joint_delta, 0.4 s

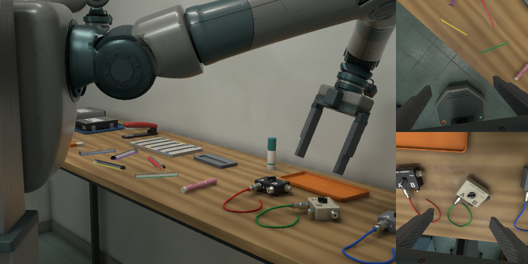R joints 10 110 -35 93 130 -77 43, 350 -638 909, -12 36 -93, -86 -51 -9, 116. L joints 99 2 -81 79 -83 101 -101, 594 -100 1026, 0 0 -100, 0 -100 0, 128. Torso joints 636. Camera -847 -363 1218, 98 0 -20, 0 -100 0

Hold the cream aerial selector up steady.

R472468456392594494585497 L501500500500501501500500
